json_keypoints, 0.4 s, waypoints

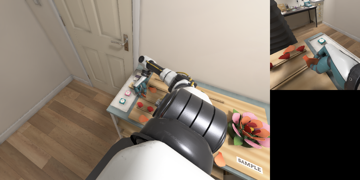R 266 -448 36, -54 35 -77, 62 78 -9, 4, tips 13 26 125, 18 47 124, 6 43 69, -10 41 62, -22 39 56. Base. Head -53 53. Camera 36 -67 691, 36 -48 -80, -80 -60 0
{"arm": {"points": [331.6, -489.3, 127.5, 259.1, -456.9, 36.7, 273.9, -438.4, 34.6], "thumb": [13.3, 26.3, 124.5], "index": [18.1, 47.0, 124.3], "middle": [6.2, 43.4, 69.2], "ring": [-9.8, 41.1, 61.5], "little": [-21.7, 39.5, 56.0]}, "base": [0.0, 0.0, 0.000], "head": [-0.926, 0.919]}

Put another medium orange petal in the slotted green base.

{"arm": {"points": [330.8, -488.1, 131.9, 259.6, -453.7, 41.0, 272.1, -438.2, 39.3], "thumb": [17.4, 35.8, 122.8], "index": [18.1, 44.2, 122.9], "middle": [6.1, 43.3, 69.8], "ring": [-9.9, 41.3, 61.3], "little": [-21.1, 39.5, 56.6]}}
